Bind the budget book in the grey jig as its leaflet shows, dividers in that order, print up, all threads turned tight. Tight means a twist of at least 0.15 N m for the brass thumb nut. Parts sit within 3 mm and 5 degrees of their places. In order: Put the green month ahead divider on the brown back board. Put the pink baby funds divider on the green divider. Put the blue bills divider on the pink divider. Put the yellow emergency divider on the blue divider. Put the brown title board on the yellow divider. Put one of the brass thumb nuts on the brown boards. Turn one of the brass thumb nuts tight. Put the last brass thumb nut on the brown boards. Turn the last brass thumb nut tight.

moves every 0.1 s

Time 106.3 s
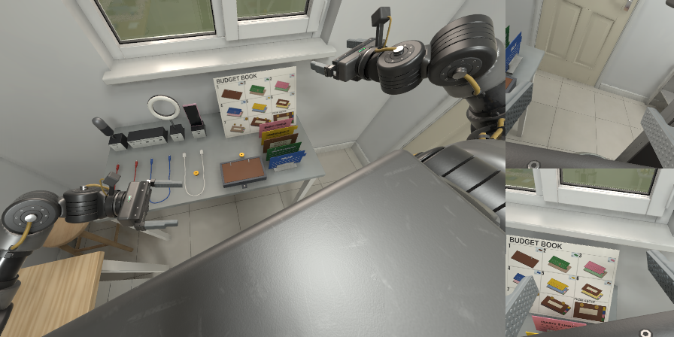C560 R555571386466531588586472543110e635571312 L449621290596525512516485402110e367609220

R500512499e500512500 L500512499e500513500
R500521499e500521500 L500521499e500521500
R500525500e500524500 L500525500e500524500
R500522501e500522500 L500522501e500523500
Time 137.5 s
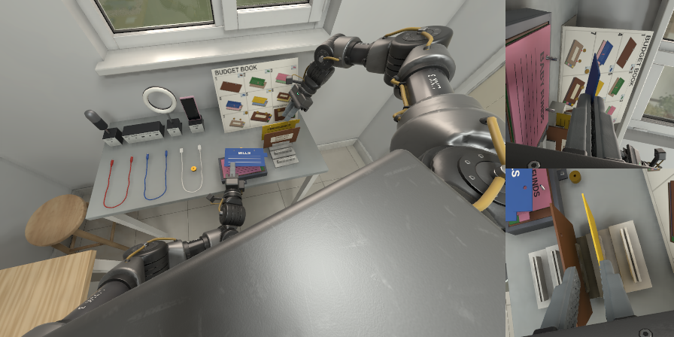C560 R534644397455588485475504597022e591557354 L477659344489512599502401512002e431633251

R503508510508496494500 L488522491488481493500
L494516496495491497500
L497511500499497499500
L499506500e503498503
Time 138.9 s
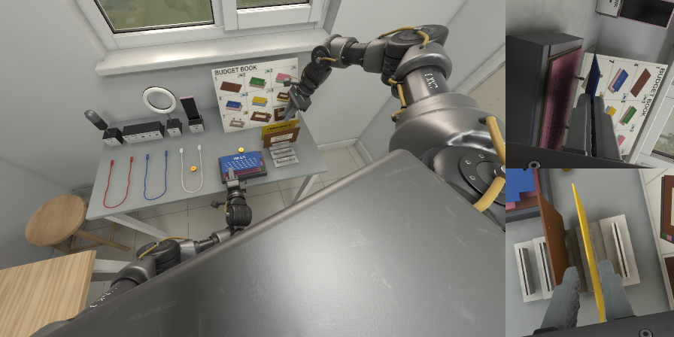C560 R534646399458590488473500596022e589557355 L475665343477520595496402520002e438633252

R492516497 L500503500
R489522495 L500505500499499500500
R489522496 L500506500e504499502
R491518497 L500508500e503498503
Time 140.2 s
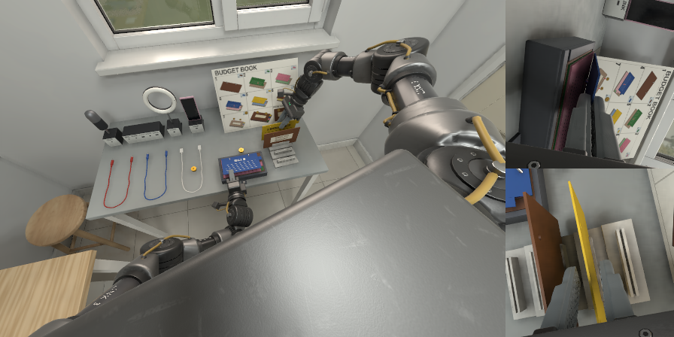C560 R530655397459590489473500596019e585563355 L475670343477521595495402521002e440632254

hold
R500499500
hold
L499500495500501500500
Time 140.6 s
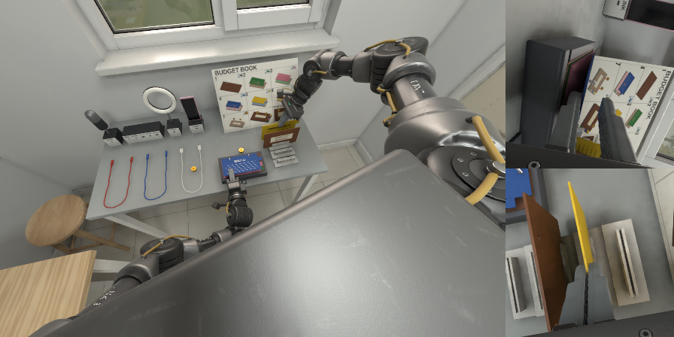C560 R529655397459591489473500596001e585562355 L475670343477521595495402521020e440632253

R500498500 L499500488500502500500
R500492500 L499500482500504500500e487508486
R499482499500500501500 L500498479501504500500e486511480
R498467499498501502500 L500488480501505500500e482511479
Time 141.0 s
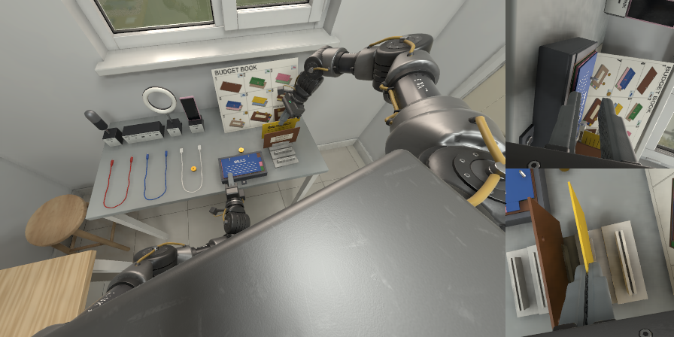C560 R530653397459590489473500596001e586561355 L475670337480521596496402521020e436635249

R497454499496503504500 L503475484503507502500e479508482
R494440499490507509500 L510465497509515505500e473503486
R490433497484510514500 L517461511517522509500e470498494
R490437491478513519500 L523460524522526512500e471490511
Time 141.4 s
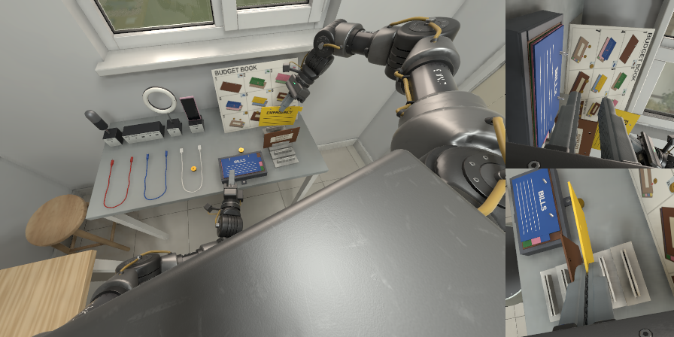C560 R527629397446582481482511598001e590553355 L479657336500507600507400507020e427636244

R491451482473513520500 L527461532525527513500e477482528
R495475473469513521500 L529462535525527513500e483475539
R498495467466511521500 L530463535525527512500
R501512462464509521500 L530465534526527512500
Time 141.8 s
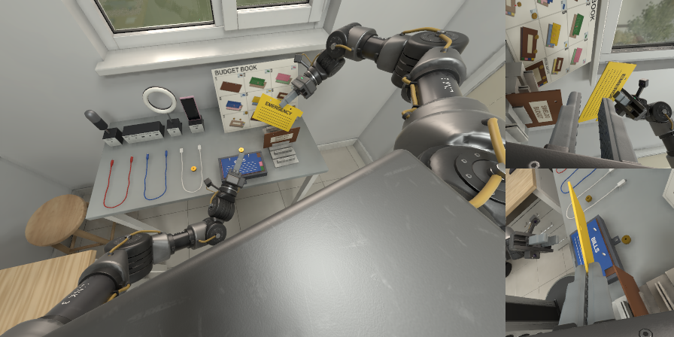C560 R525620386423553464490546588001e596557351 L489642349534478591520406470020e421629255

R500520461464508520500 L529468533526526512500
R499523463467506518500 L525475528523521510500
R497523466472505515500 L520481522519516507500
R491519471482503510500 L513490512512510504500
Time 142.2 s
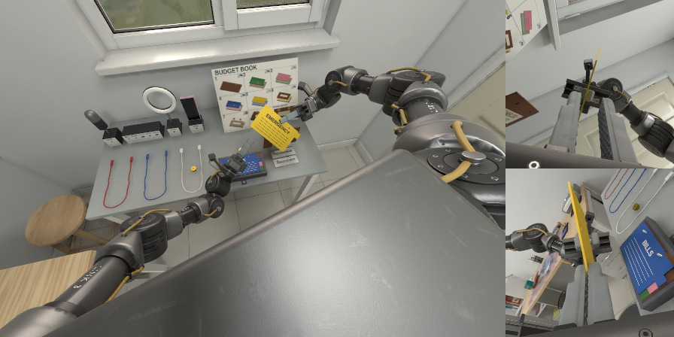C560 R524628373412519455483574565001e599575346 L498634359559460570518422440020e430622267

R486515475
R485510481
R487507486
R493504493
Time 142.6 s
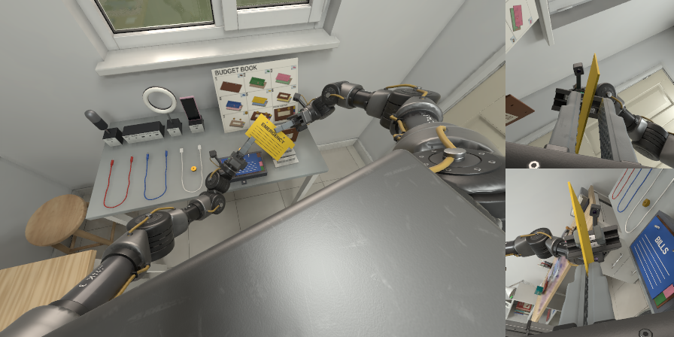C560 R520632367412515455482576562001e602583342 L499633359561459568518423438020e435622268

hold
hold
hold
hold
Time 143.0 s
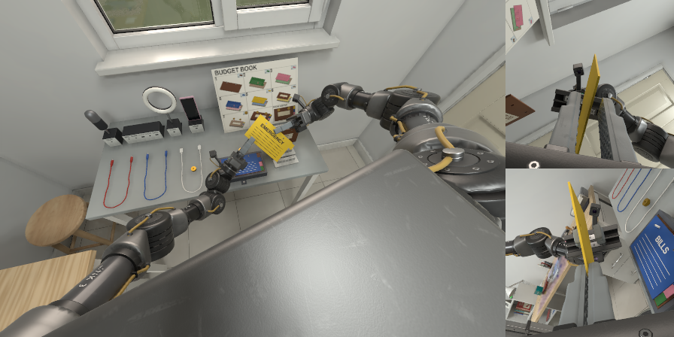C560 R519632366412515455482576562001e602584341 L499633359561459568518423438020e435622268

L500500499500500500481
hold
L500500500
hold
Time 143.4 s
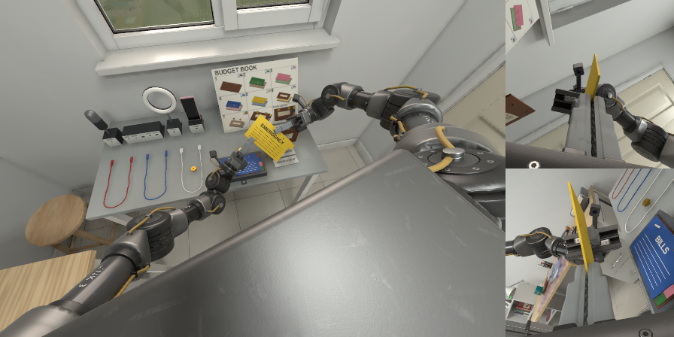C560 R519632366412515455482576562001e602584341 L499633359561459568518423438002e435622268

hold
hold
R500499499500500500521
hold
hold
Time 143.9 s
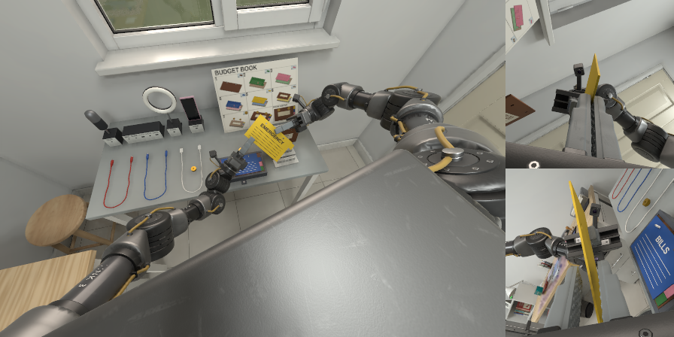C560 R519632366412515456482576562022e602584341 L499633359561459568518423438002e435621268

hold
R507499504
R520497510
R530495518506500497500 L497503498497498499500
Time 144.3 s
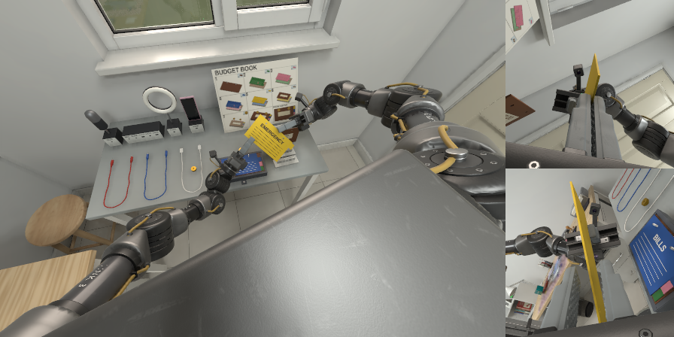C560 R524632368412515456482576562022e602582342 L499633359561459568518423438002e435621268

R531493523516498491500 L492508494492493497500
R525497524527495485500 L484517489485486494500
R518505523533492481500 L476526483478480491500
R512514520534490479500 L470533479474476489500e479518472
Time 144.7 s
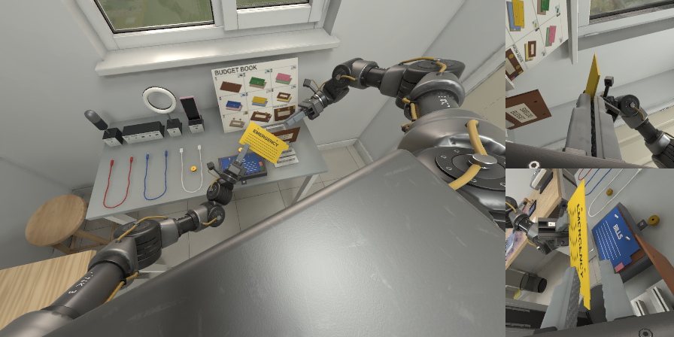C560 R533632377420546460489553584022e603568346 L493640355543472586521411460002e426624263

R509520519534488478500e498478506 L468535478472473487500e490520469
R508523518534487478500 L468535480474471487500
R508524518533486477500 L469534481475470486500
R507522517530486478500 L471533482477470486500
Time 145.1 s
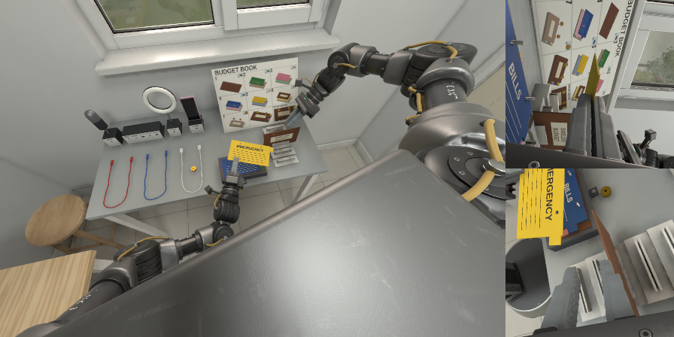C560 R535640383441576474485521597022e602561348 L482652348510496599514401495002e426632251

R506520515525487480500 L475531483478470486500
R504516512518489485500 L481528486483474489500
R503509507509494491500 L489523492490483493500
R501503503 L496516497496492497500e516501499
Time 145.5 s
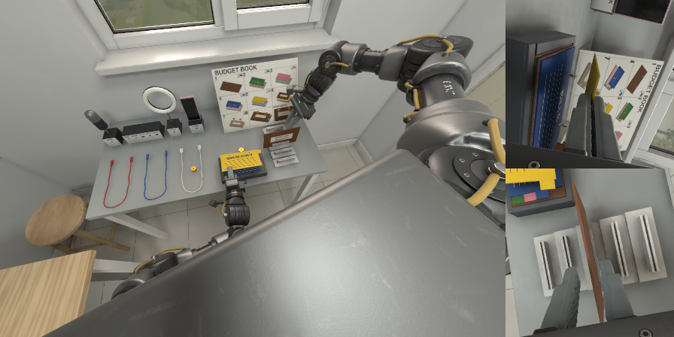C560 R537646388460591489473500596022e599559350 L475663343479519596496402519002e439637244

L499510500e505498504
Le500497505
L499501500
hold
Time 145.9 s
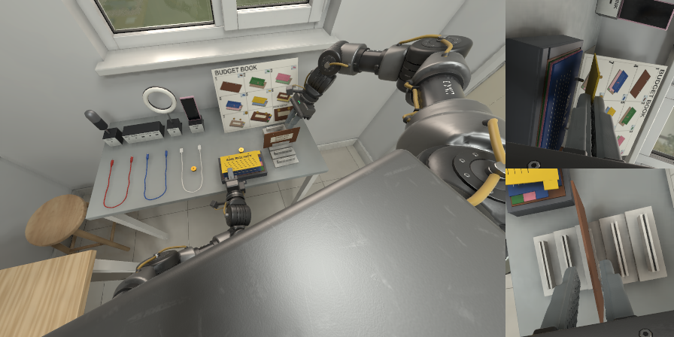C560 R537646388461591489473500596022e599559350 L474665343477520595495402520002e440636246

L500500500
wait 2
Le498498505
Le496495510
Le495493513
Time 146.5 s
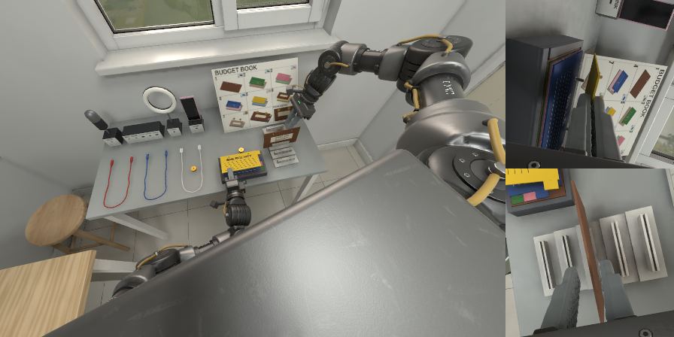C560 R537646388461591489473500596022e599559350 L474665343477520595495402520002e439636247

R498505499 L500501500
R495511498 L500503500
R492519496 L501506500e502499502
R489523496501500500500 L501508500e502499504
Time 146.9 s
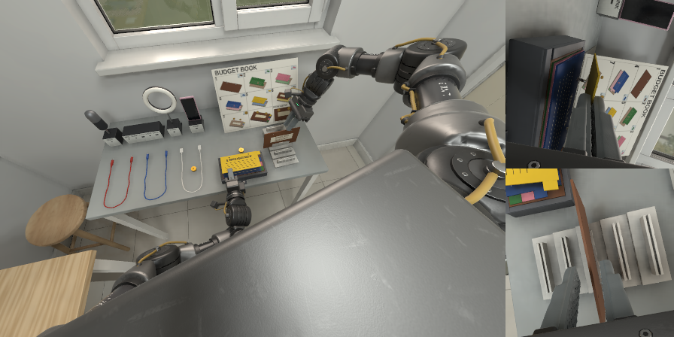C560 R536649388461591489473500596022e598561350 L474667343477520595495402520002e439635249

R491522496 L500508500e501498504
R493516498 L500507500499500500500e501498504
R496508499 L499504500
hold
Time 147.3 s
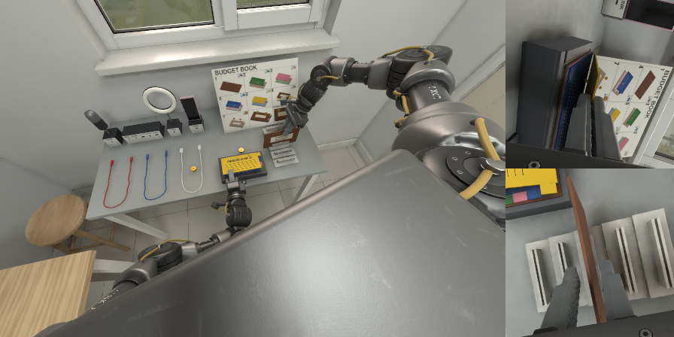C560 R533656386461591489473500596022e596564351 L475669343477521595495402520002e440634251

hold
hold
hold
R500500500500500500478 L500500500500500500518
hold
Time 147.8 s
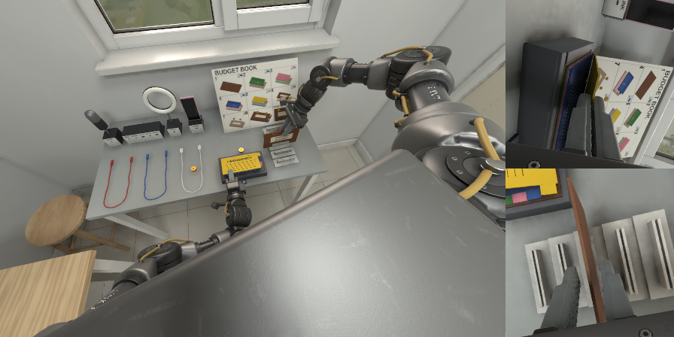C560 R533656386461591489473500596022e595564351 L474669343477521595495402520002e439634251

hold
hold
L500500497
L500500492500501500500
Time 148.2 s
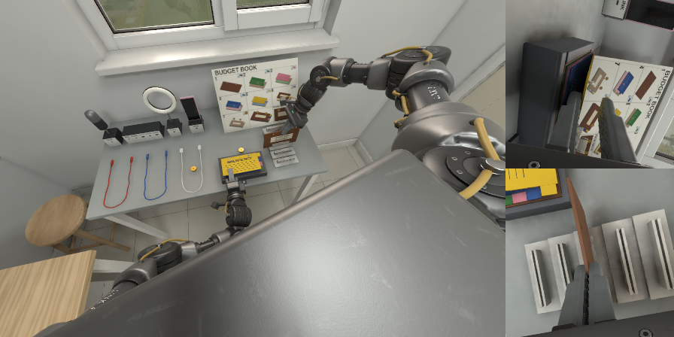C560 R533656387461591489473500596002e595564351 L474669343477521595495402520020e439634251

R500497499 L500500486500503500500e491506489
R500491499 L499500481500504500500e488509482
R500481499499501501500 L500495480501505500500e486510478
R499471499497502502500 L500483481502505501500e483509479
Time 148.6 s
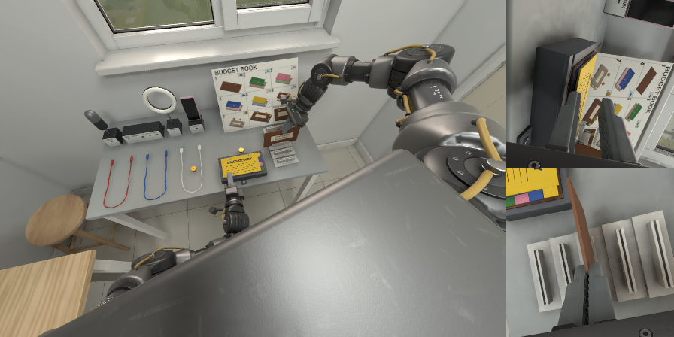C560 R533653386461591489473500596002e597563350 L475669336482521596496402521020e435637245

R498465497493505506500 L504471490505509503500e479506482
R496467493485509513500 L511462505512517507500e472500493
R495470491477513519500 L519460519518524510500
R494475489472514522500 L525460529523527512500
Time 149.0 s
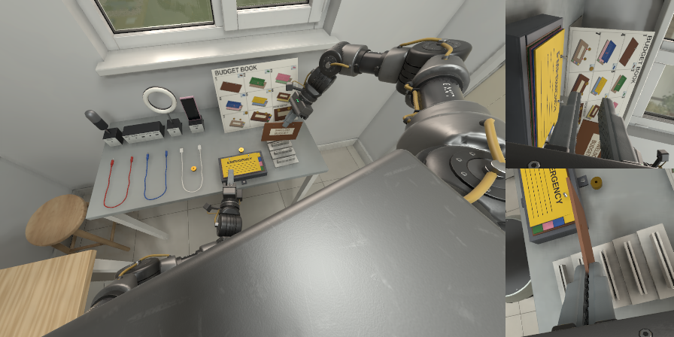C560 R531641385447582479482513598002e600561349 L478657337499508600506401508020e426637242

R493477489470514522500 L529463533524528513500
R493479486469512521500 L530465534525527513500
R493481484467511520500 L530466533526527512500
R491483483466508519500 L531468532527526512500
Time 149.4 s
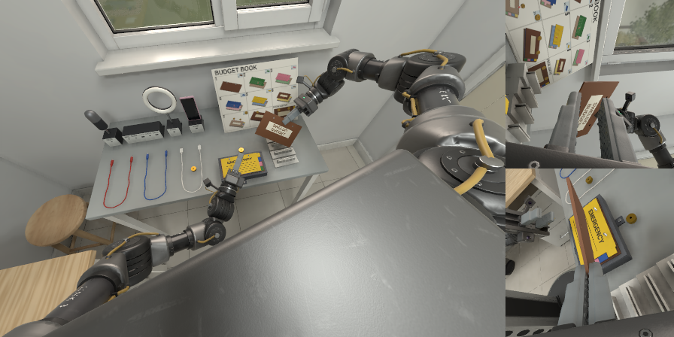C560 R529633379424552463490548587002e601566347 L489643349533479592519406472020e420628256

R490486483467506518500 L528472529526524511500
R488490483472504515500 L524478523522519509500
R486496481479503511500 L516484516517514506500
R484503480489501506500 L510492507509508503500
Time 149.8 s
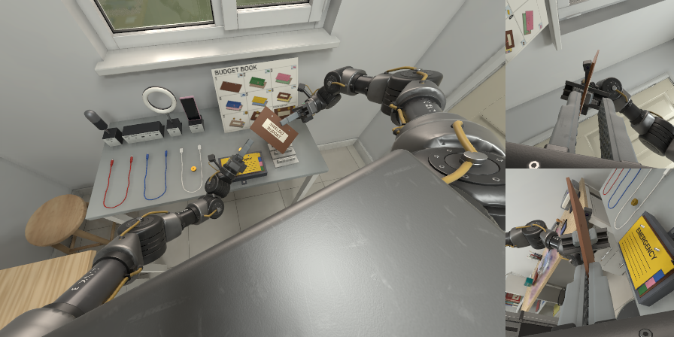C560 R525629373414521454483575565002e598576346 L498634358559461571519422441020e431622266

R484507480
R486508484499500501500
R490506490
L499500500
